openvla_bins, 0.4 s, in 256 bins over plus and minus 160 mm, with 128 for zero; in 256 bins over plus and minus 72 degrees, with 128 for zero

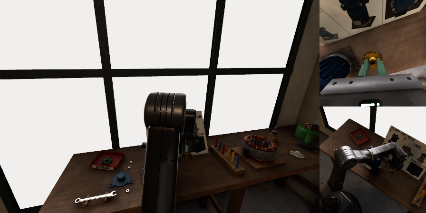R 152 264 750, 0 95 31, 100 1 -2, 22. Base. Camera 1350, 0 -95 -30

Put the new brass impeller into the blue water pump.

104 55 97 128 119 125 1 128 128 128
